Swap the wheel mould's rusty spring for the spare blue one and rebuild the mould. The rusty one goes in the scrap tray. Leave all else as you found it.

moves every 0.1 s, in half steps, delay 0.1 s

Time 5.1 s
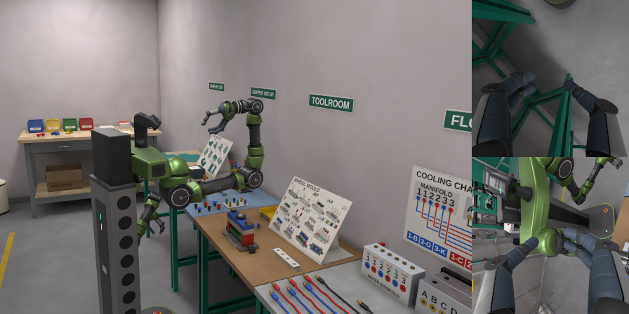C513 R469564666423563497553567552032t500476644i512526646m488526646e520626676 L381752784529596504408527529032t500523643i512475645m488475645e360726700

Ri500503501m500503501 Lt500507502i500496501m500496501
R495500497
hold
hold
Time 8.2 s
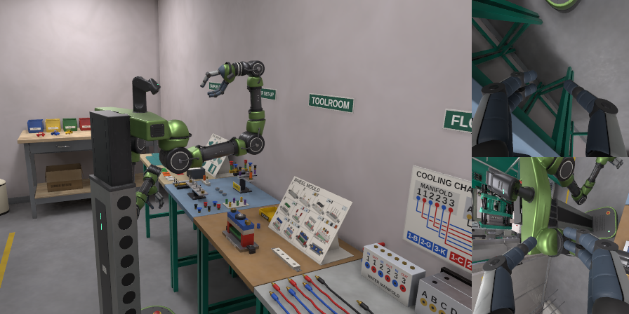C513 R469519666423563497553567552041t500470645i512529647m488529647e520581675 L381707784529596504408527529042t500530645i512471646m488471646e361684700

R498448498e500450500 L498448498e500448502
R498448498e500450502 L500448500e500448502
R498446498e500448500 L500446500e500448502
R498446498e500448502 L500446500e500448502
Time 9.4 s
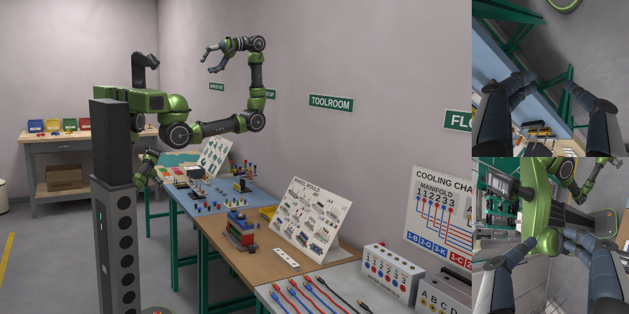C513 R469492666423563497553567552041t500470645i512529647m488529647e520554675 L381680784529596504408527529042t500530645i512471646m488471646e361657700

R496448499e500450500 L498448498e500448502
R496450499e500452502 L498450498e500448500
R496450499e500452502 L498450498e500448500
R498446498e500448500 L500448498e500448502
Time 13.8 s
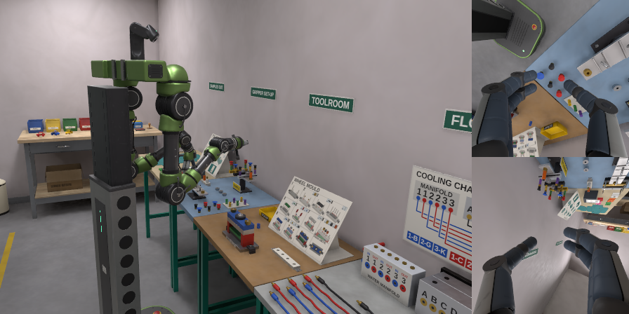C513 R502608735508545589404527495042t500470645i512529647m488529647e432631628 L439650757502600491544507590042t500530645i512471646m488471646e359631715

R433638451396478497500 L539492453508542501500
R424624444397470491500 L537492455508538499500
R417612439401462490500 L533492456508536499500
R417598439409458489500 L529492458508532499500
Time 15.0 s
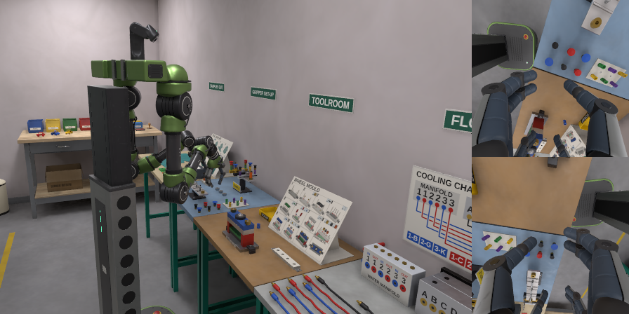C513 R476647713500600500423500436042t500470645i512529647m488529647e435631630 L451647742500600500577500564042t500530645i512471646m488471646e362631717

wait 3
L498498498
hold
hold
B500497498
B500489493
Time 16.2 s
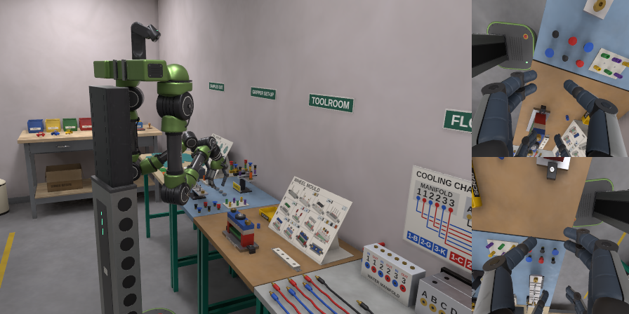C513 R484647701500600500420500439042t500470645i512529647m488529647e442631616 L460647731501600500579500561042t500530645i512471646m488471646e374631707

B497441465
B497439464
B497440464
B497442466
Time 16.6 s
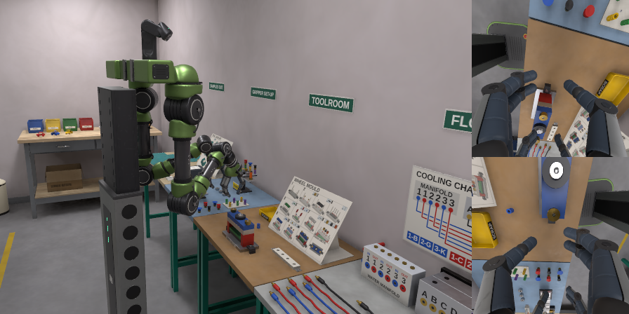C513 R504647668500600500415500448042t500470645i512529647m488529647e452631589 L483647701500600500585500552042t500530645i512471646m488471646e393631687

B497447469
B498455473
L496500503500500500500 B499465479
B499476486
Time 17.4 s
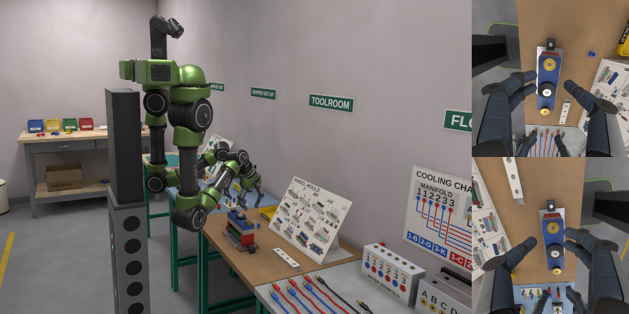C513 R519647635500600500409500457042t500470645i512529647m488529647e459631565 L502647670500600500590500543042t500530645i512471646m488471646e409631668

hold
hold
hold
hold
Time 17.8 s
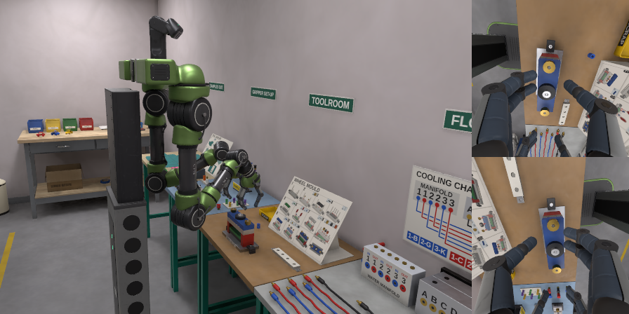C513 R519647635500600500409500458042t500470645i512529647m488529647e458631565 L502647670500600500590500543042t500530645i512471646m488471646e409631668

hold
hold
R494522503500524500500t500501500i500499500m500499500 L496520503500504500500t500499500
R492546501500548500500t500506499i500495499m500495499 L494544503500510500500t500493498i500505499m500505499
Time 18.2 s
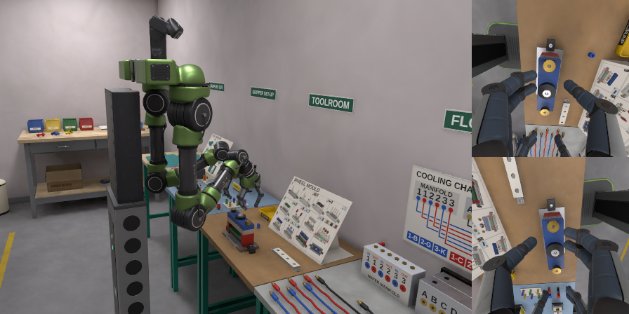C513 R519647635500600500409500458042t500470645i512529647m488529647e458631565 L502647670500600500590500543042t500530645i512471646m488471646e409631668

R490568500500570500500t500502500i500498500m500498500 L493570505500516500500t500498500i500502500m500502500
R490576502500580498500t500507499i500494499m500494499 L493582505500520500500t500492498i500507499m500507499
R492574501500578498500t500499500i500501500m500501500 L495578505500518500500t500502501i500499501m500499501
R496566501500568498500 L494566503500514500500
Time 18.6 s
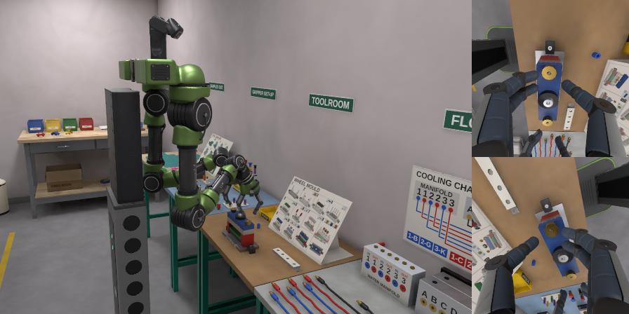C513 R518659635500600500400500497032t500475645i512524646m488524646e459631565 L501659671500600500594500534032t500524644i512476646m488476646e403630668

R498542500500546500500t500497501 L496542501
L498520500500504498500
R498506498500508500500
hold
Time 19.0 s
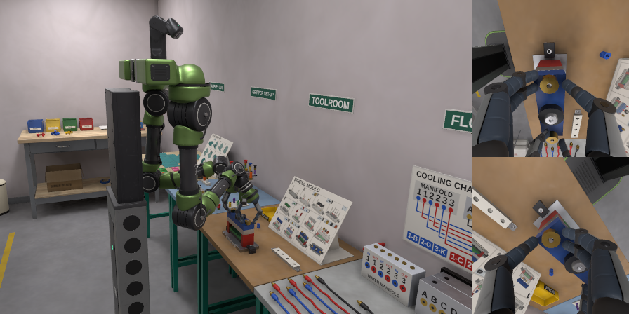C513 R517666635500600500402500522037t500472646i512526646m488526646e459631566 L501666671500600500596500529038t500528645i512473647m488473647e400630668

hold
L498498498
hold
Rt500505499i500496500m500496500 Lt500496500i500505500m500505500
Rt500506499 Lt500495500
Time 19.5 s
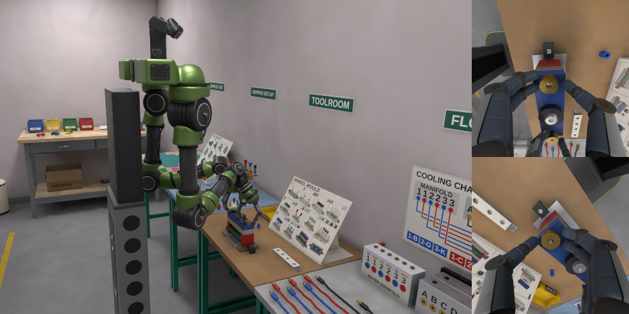C513 R517666635500600500403500522037t500472646i512527646m488527646e459631566 L501666671500600500596500529038t500528645i512473647m488473647e400630668

Rt500505500i500496500m500496500 Lt500495500i500506500m500506500
Rt500504500i500496500m500496500 Lt500495500i500506500m500506500
Rt500504500i500496500m500496500 Lt500495500i500506500m500506500
Rt500505500i500496500m500496500 Lt500495500i500506500m500506500
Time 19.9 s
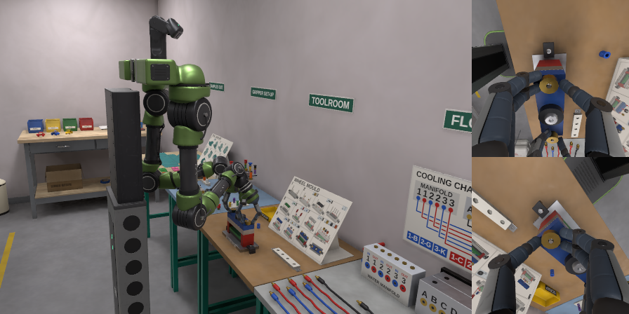C513 R517666635500600500403500522026t500478645i512522646m488522646e459631566 L501666671500600500596500529025t500522645i512480647m488480647e400630668

Rt500499500i500496500m500496500 Lt500499499i500501499m500502499
R498498500i500501500m500496500 Lt500487495i500511496m500511496
Ri500501500m500496500 Lt500474487i500520491m500521491
Rt500501500i500499500m500501500 Lt500467481i500527487m500528487
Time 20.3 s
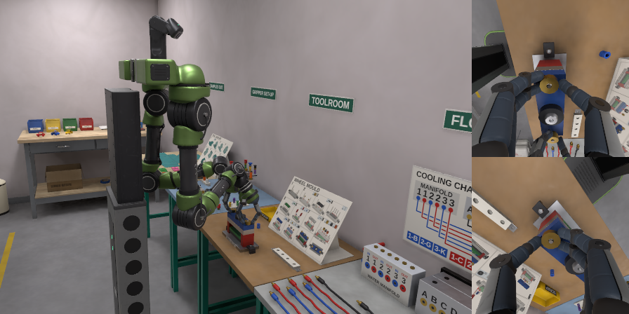C513 R517666635500600500403500522024t500478645i512520647m488518646e460631566 L501666671500600500596500529021t500520645i512482646m488481647e400630668

Rt500513496i500490497m500492497 Lt500468482
Rt500521491i500483494m500485494 Lm500528487
R498498498500496500500t500517493i500485495m500487495 L498496498500496500500i500525489
R498498498500470500500t500519492i500483494m500485494 L497496496500472500500
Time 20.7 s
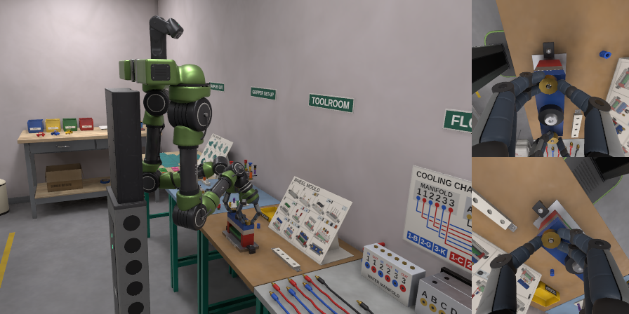C513 R518666635500600500402500522019t500481644i512519646m488516646e459631566 L501666671500600500596500529018t500518644i512484646m488482646e400630668

R497498496500442500500t500522490i500480492m500483493 L497496494500442500500
R497498496500420500500 L497496494502422500500
R497498496500412500500t500525488i500478491m500481492 L497496496502412500500
R499498496502410498500t500528485i500475489m500479490 L497498496502410500500
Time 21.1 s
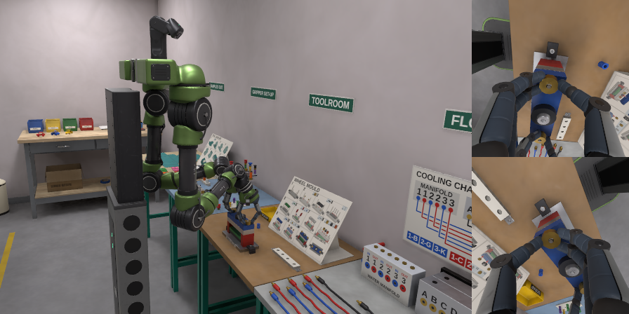C513 R517666635499600499401499489018t500482644i512519646m488515646e456631561 L501666671499600500582501558018t500518644i512484646m488482646e404630668

R500498498502414498500t500531483i500473488m500476489 L499496496500412500500
R500496498502440498500 L499496496502438500500
R500496498502468498500t500530484 L499496496502466500500
hold
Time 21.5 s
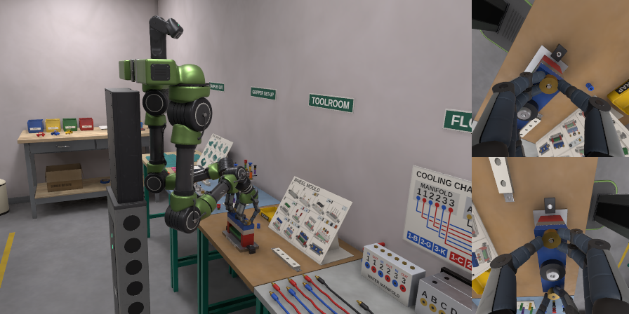C513 R517666636500600499415499448017t500482644i512519646m488515646e454630558 L501666671499600500549501587018t500518644i512484646m488482646e410631668

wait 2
Rt500523489i500479491m500482492 Lt500476489i500519492m500521491
Rt500508497i500492498m500494498 Lt500492497i500507498m500507498
R501496496500500500500t500499500i500501500m500501500 Lt500501500i500499500m500499500
Rt500498500i500502500m500502500 Lt500502500i500498500m500498500
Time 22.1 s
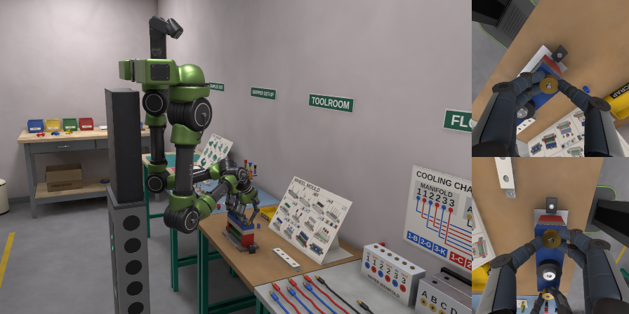C513 R517666636500600500416500446019t500481644i512519646m488516646e453630558 L501666671499600500546500589020t500519644i512483646m488482647e410631668

Rt500497500i500503500m500503500 Lt500502500i500497500m500497500
Rt500497500i500503500m500503500 Lt500503500i500496500m500496500
Rt500487501i500511500m500515500 Lt500513501i500486500m500487500
R498500498t500479501i500519500m500526499 Lt500521501i500476499m500480500
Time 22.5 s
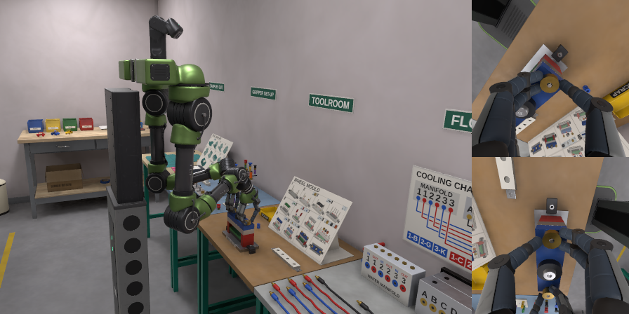C513 R518665635500600500416500445027t500477644i512523647m488520646e454630558 L501666671500600500546500589028t500523645i512479647m488478647e411631668

Rt500473501i500525500m500530500 Lt500527501i500473500m500475500
Ri500520500m500520500 Lt500519500m500480500
hold
Rm500502500
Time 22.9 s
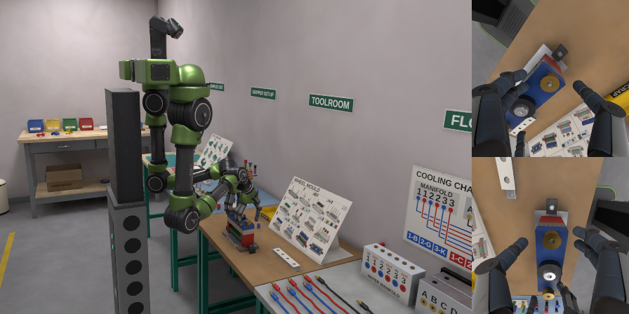C513 R518666635500600500416500446081t500451646i512548647m488549647e453630558 L501666671499600500546500589081t500550646i512452647m488453647e411631668

R497498496 L497500496500502500500
R488498480 L492500477500518500500
R479498459 L488498455500534500500
R470500442 L483498438500546498500
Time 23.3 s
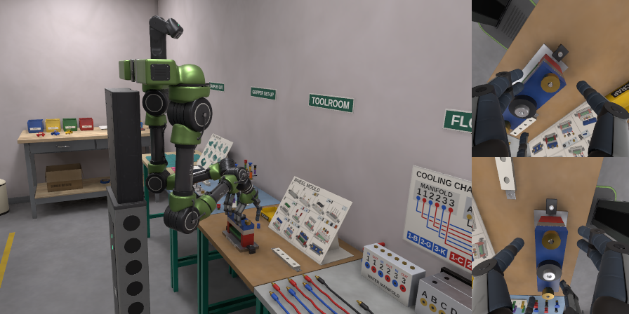C513 R517666634500600500416500446084t500449646i512550647m488550647e452630556 L501666669499600500551500586085t500551645i512450647m488450647e409631668

R468498445 L482498440500548498500
R471498483 L476498478498538500500
R474498525500502500500 L469498519498524500500
R467500546 L458498540498512500500
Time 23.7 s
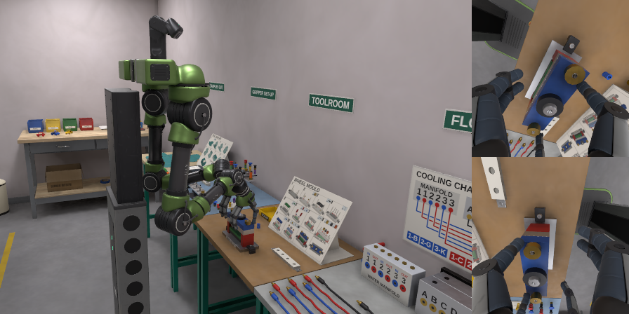C513 R512665627500600500416500446085t500448646i512550647m488550646e448629550 L497666661499600500571500571085t500551645i512450647m488450647e403630670

R454500540500502500500 L445500532500506500500
R442500516500502500500 L438500506500506500500
R441498488t500504500 L440498482t500495501
R455498463500502500500 L460498458500506500500t500493501
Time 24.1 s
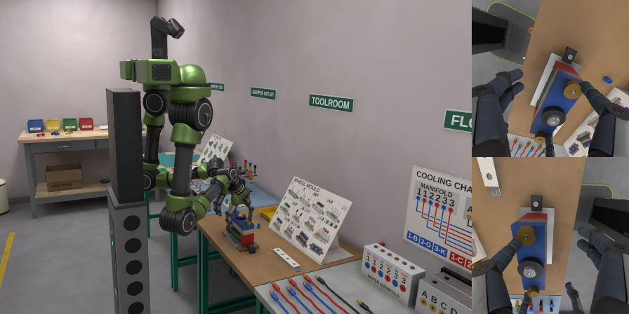C513 R505666633500600500415500447089t500444645i512550647m488550647e450628548 L490666666500600500574500567091t500557645i512450647m488450647e393629672

R479498447t500506501 L487498445500506500500t500491501
R513500443500504502500t500506501 L522498448500508500500t500492501
R540500451t500504500 L548498457t500494500
R556502480500506502500t500501500 L557500488498508500500t500499500
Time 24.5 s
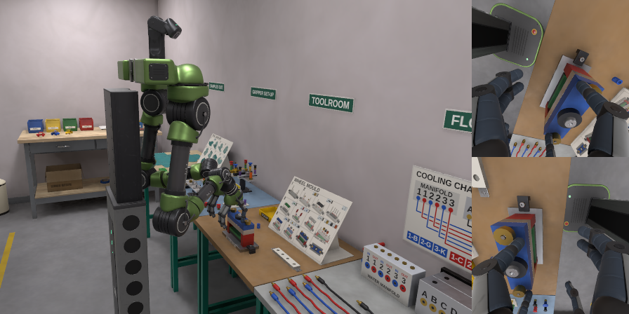C513 R502665625500600500415500447081t500452646i512550647m488550647e445626543 L487665659500600500576500565082t500549646i512450647m488450647e396629673

R553500511t500498500 L550500518498508500500t500502500
R535500539t500496500 L528500544t500504500
R511498555500502498500t500494500 L503500556500506500500t500506500
R483498558500502498500t500493499 L475500555500506500500t500506499
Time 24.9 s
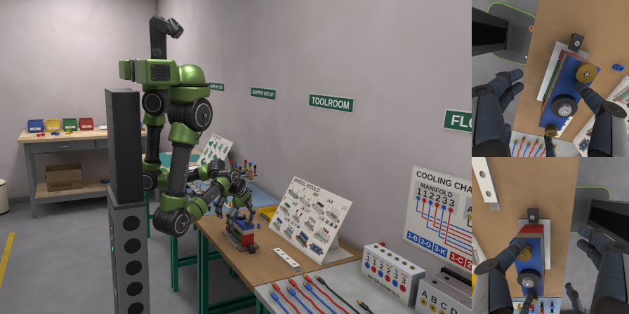C513 R511665626499600500414499450081t500452646i512550647m488550647e448628549 L496665660500600500579501561081t500548646i512450647m488450647e400630670

R458496550 L451500545502506500500t500504499
R443496522500500500500 L438498519500504500500
R440498494500502500500 L439498490500504500500t500496501
R457498465t500504501 L459498462500504500500t500494501
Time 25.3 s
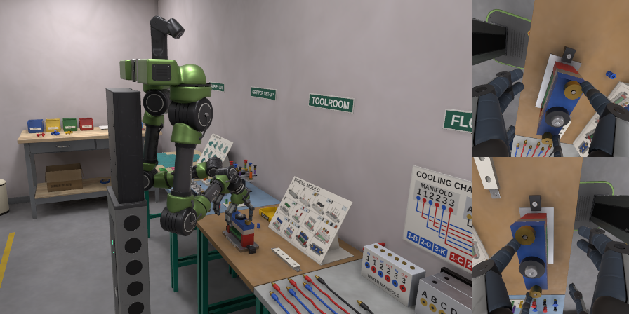C513 R505665633500600500413500451089t500444645i512550647m488550647e451629549 L489665667500600500581501559091t500558644i512450647m488450647e391628672

R479500447t500505501 L483498446502506500500t500492501
R511500443500502500500t500506501 L515498445500508500500t500492501
R538502447498506500500t500505501 L541498453500510500500
R556502472 L555500478500510500500t500499500
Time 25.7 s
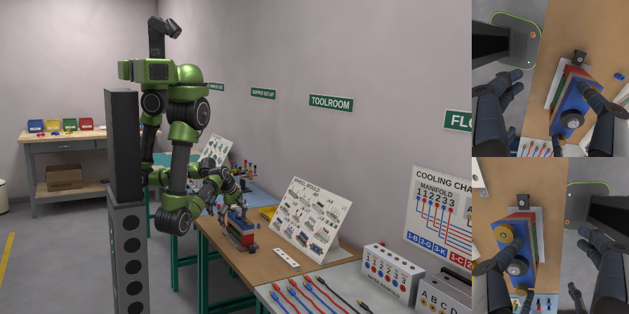C513 R501665627500600500413500450082t500451646i512550647m488550647e446627543 L486665661500600500582500557081t500548646i512450647m488450647e393629674

R558502504500506502500t500498500 L554500509500508500500t500502500
R541500538500504500500t500496499 L535502541498506500500t500503500
R516498556t500496499 L512500557498506500500t500505500
R486496559500502498500t500495499 L481500558500506500500
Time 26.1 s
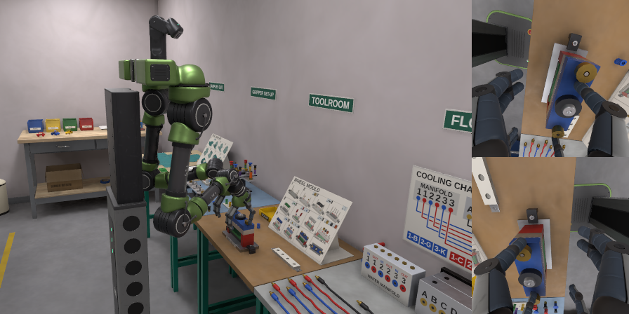C513 R510665626499600500411499454081t500452646i512550647m488550647e449629550 L495665661500600500585500552081t500548646i512450647m488450647e397630670

R460496551t500497500 L455500548500506500500t500504499
R443498522500502500500 L441498520500506500500
R440498494t500503501 L440498494t500498500
R456498465500502500500t500504500 L456498465500504500500t500495501
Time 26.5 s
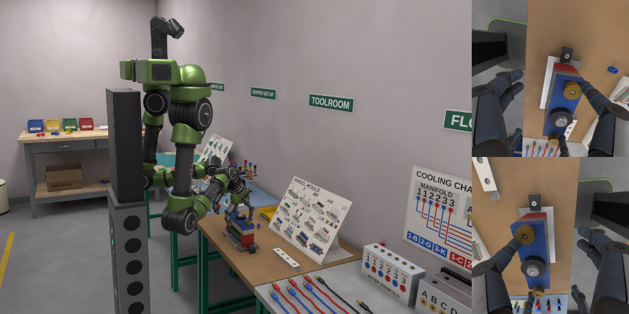C513 R505665634500600500411500455089t500444645i512550647m488550646e452629550 L489665669500600500587501549091t500557645i512450647m488450647e389628671

R479500449500502500500t500506500 L477498449500506500500t500493501
R509500444t500506500 L507498444500508500500t500492501
R536500447500506500500 L536498447500510500500t500493501
R552500473 L552500473500510500500t500498500
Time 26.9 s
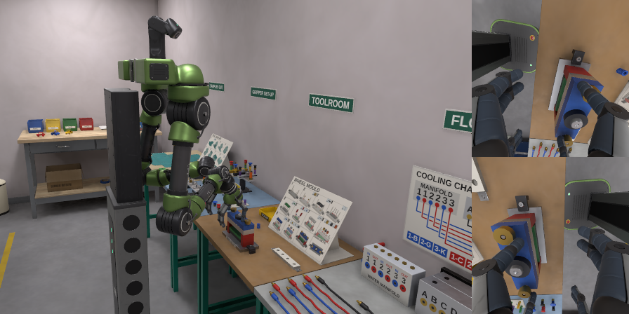C513 R501665627500600499411500455082t500451645i512550647m488550646e447627543 L485665662500600500588500548082t500548646i512450647m488450647e390628673

R558500504 L555500503500510500500t500502500
R543500537500504500500t500497500 L541500536t500504500
R525498555t500494500 L523498553500506500500t500506500
R510498549t500493500 L508500547t500506500
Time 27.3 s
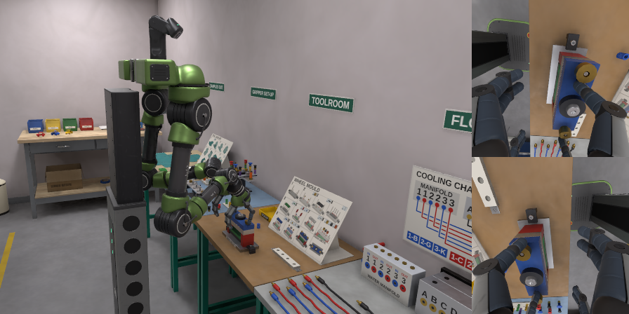C513 R510665626500600500409500458080t500453645i512550647m488550647e449629550 L494665662500600500590500543081t500547646i512450647m488450647e395629670

Rt500496500 L497500531500502500500t500504499
Lt500502499
Rt500501500 L496498501t500500499
Lt500499500
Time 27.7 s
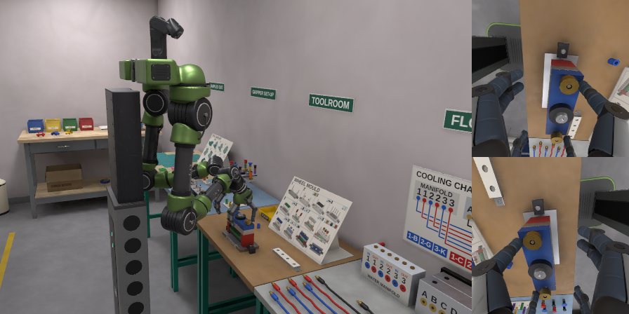C513 R510665632500600500409500458086t500447645i512550647m488550647e451629553 L494665668500600500591500541086t500553645i512450647m488450647e395629670

hold
hold
hold
R500500498 L500500498t500499501
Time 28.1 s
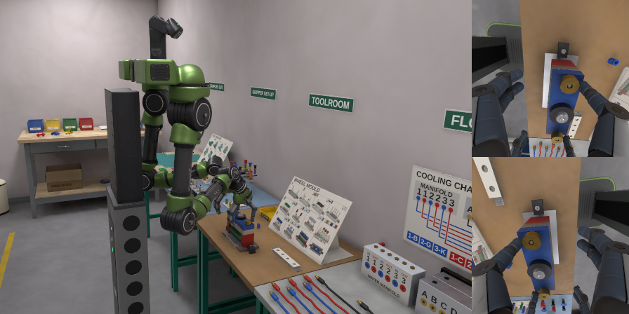C513 R510665632500600500409500458085t500448645i512550647m488550647e451629553 L494665667500600500591500542086t500552645i512450647m488450647e395629669

hold
Lt500499500
hold
hold
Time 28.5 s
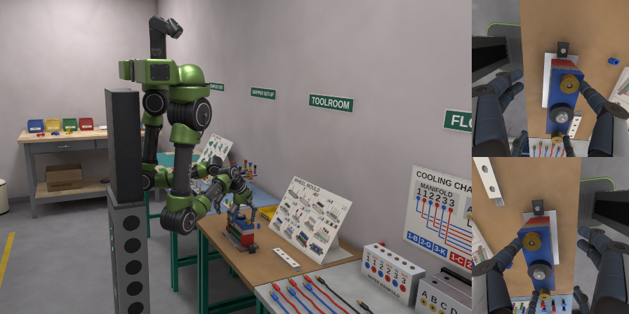C513 R511665632500600500409500458085t500448645i512550647m488550647e451629553 L494665667500600500591500542085t500552645i512450647m488450647e395629669

R480500512 L481498509
R461500519 L461498519
R447500511 L445498511
R444498491t500503501 L440498494
R454498467t500505501 L452498468t500494501
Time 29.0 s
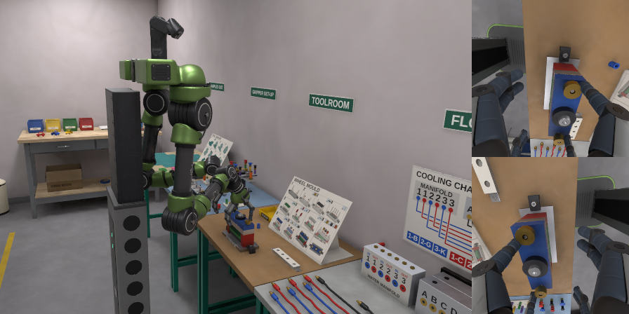C513 R505665634500600500409500458090t500443645i512550647m488550646e452629550 L489665669500600500591500542091t500558645i512450647m488450647e388627670

R473498448t500508501 L471498446t500490501
R503500437t500510501 L503498435t500487502
R532500438t500508500 L534498437t500489501
R554502462t500502500 L556500462
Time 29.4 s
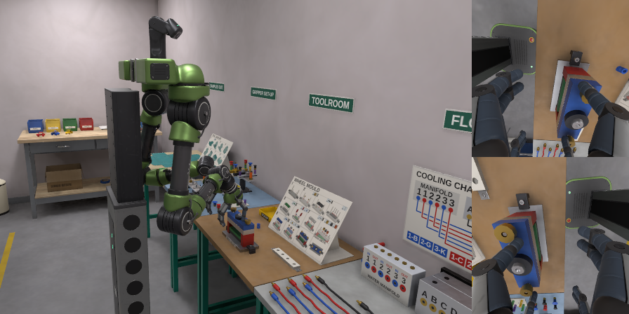C513 R501664628500600500410500456081t500452646i512550647m488550647e447627543 L484665663500600500590499544081t500548646i512450647m488450647e389628674

R559502500t500498500 L559500498t500501500
R543500535t500496500 L540500534t500504500
R519498554t500496500 L518500556t500505500
R487496555t500496500 L487500555
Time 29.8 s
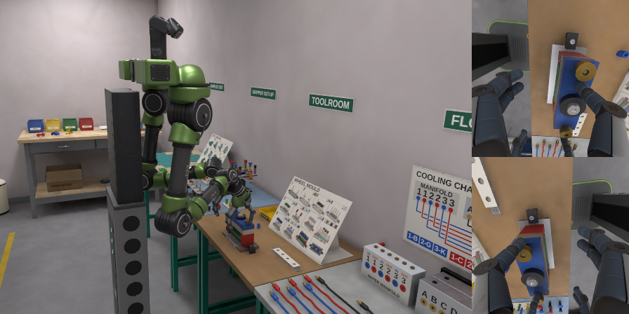C513 R510665627499600500409500458082t500451646i512550647m488550647e449629550 L494665662499600500591501542082t500548646i512450647m488450647e395629670

R463496547 L463498545t500503500
R446498519 L446498519
R442498494t500503500 L442498494t500497500
R454500465t500505500 L454500467t500494500
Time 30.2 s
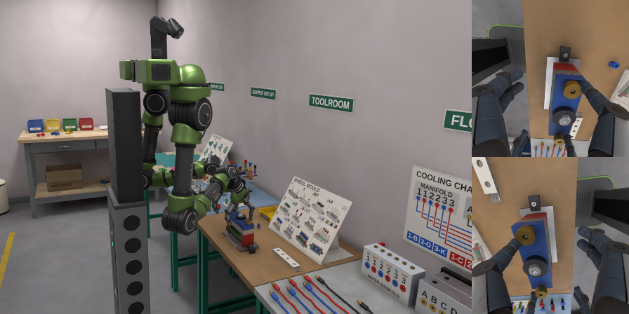C513 R505664634500600500409500458090t500444645i512550647m488550647e452629550 L489665669500600500591500542092t500558645i512450647m488450647e388627670

R473500448t500507500 L473498448t500490501
R504500439t500508500 L503498437t500487501
R532500440 L532498436t500489501
R554502462t500501500 L553500465t500497500
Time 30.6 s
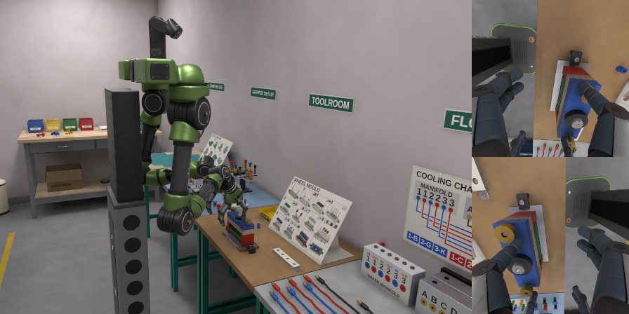C513 R501664628500600500410500456081t500453645i512550647m488550647e447627544 L484664663500600500590500543081t500548646i512450647m488450647e389628673

R559502498t500497500 L557500499t500501500
R542500533t500496500 L542502533t500504500
R519498554 L519500554t500505500
R487498555t500496500 L487500555
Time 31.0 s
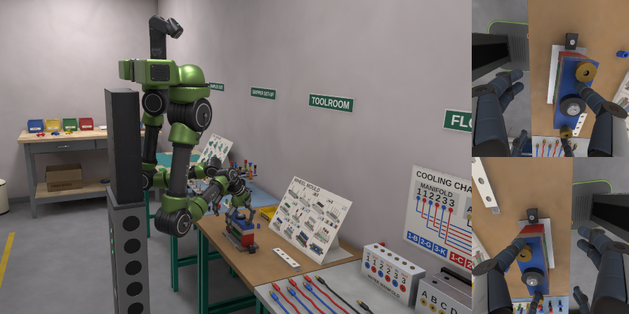C513 R510665627499600500409500458082t500451645i512550647m488550647e450629550 L494665662499600500591501542082t500549646i512450647m488450647e395629670

R461496547 L463498545t500502500
R446498519 L446498519
R442498492 L442498492t500498500
R457500463t500503501 L455500463t500496500
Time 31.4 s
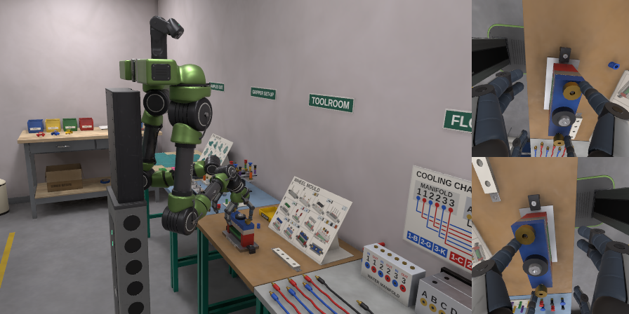C513 R505664634500600500409500458088t500445645i512550647m488550647e452629550 L489664670500600500591500542089t500556645i512450647m488450647e388627670

R477500447t500506501 L477500445
R506502440t500505501 L508500438t500494501
R533504446t500502500 L535498445t500498500
R552502473t500499500 L552498473
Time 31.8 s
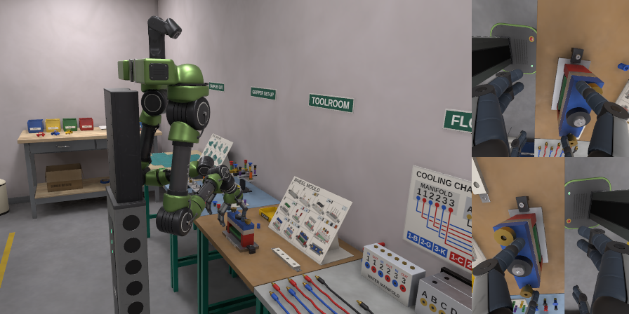C513 R501664627500600500410500457081t500452646i512550647m488550647e447627544 L485664662500600500591500542082t500548646i512450647m488450647e389628673

R556500505t500498500 L553500503t500502500
R540498534t500498500 L538502532t500503500
R521498549t500497500 L522500549
R512498545 L511500543t500502500
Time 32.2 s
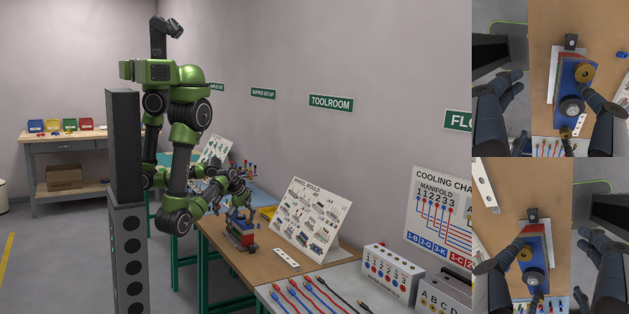C513 R510664627500600500409500458084t500449646i512550647m488550646e450629550 L494665662499600500591500541084t500551646i512450647m488450647e395629670

R509498529 L509498529
R508498511 L508498511
hold
hold
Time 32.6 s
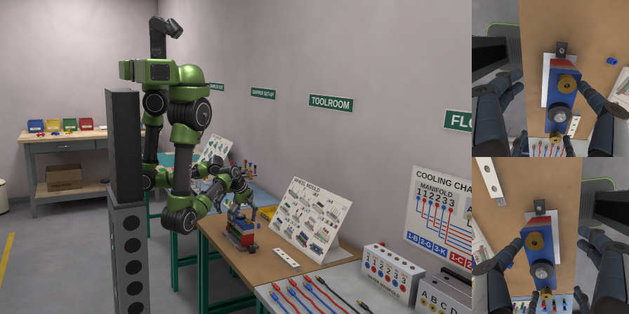C513 R512664632500600500409500458085t500448646i512550647m488550646e452630554 L495665668500600500591500542085t500552646i512450647m488450647e397629669

hold
hold
hold
hold
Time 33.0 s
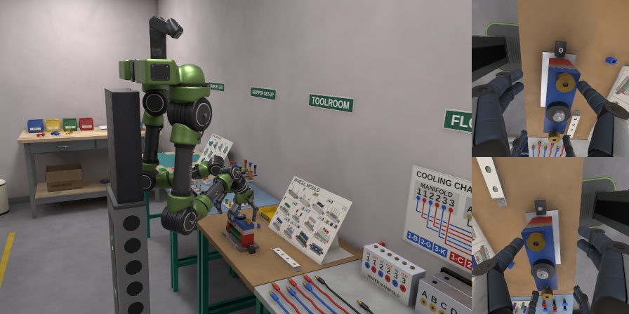C513 R512664632500600500409500458085t500448646i512550647m488550646e452630554 L496665667500600500591500542085t500552646i512450647m488450647e397629669

hold
R496498501 L496498501
hold
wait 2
R511500504t500503500i500496500m500496500 L511500504t500496500i500504500m500503500
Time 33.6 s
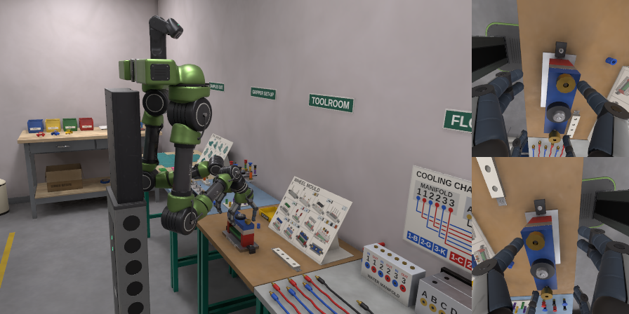C513 R512664632500600500409500458085t500448646i512550647m488550647e452630554 L495664668500600500591500542085t500552646i512450647m488450647e396629669

R524500510t500511500i500489500m500488500 L522500510t500488500i500512500m500511500
R531500515i500489500m500488500 L531500515t500488500i500512500m500511500
R529500513t500511500i500488500m500488500 L531500515t500488500i500512500m500511500
R520500509t500511500i500488500m500488500 Lt500488500i500512500m500512500
